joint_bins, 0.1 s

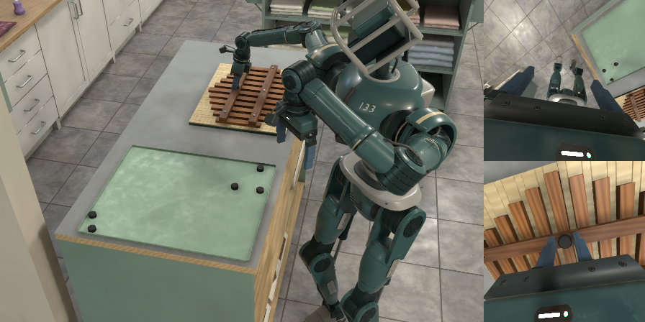R joints 99 121 -117 64 97 -60 -15, 77 -779 63, 14 -14 -98, -68 -74 0, 34. L joints 115 31 -75 94 -64 115 -108, 398 123 446, 0 0 -100, 0 -100 0, 110. Torso joints 482. Base. Camera 1030 1013 1297, -37 -68 -63, -87 49 -1

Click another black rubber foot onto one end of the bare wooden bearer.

121 131 139 134 127 123 131 93 128 128 128 128 128 128 128 255 128 128 128 128
